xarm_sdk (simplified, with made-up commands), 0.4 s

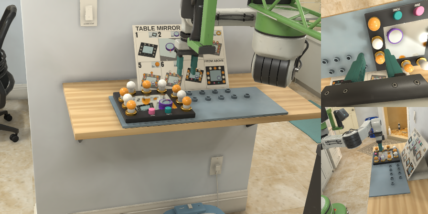R 771 96 166, 0 0 -100, 0 100 0, 44. Base. Camera -710 668 730, 87 -28 -41, -28 -96 5
arm.set_servo_cartesian([770.8, 96.5, 166.3, 180.0, 0.1, -179.9])
arm.set_gripper_position(401)
base.move(0.0, 0.0, 0.0)

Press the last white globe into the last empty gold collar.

arm.set_servo_cartesian([751.0, 52.2, 191.4, 180.0, -0.1, -179.9])
base.move(0.1, 0.1, 0.0)
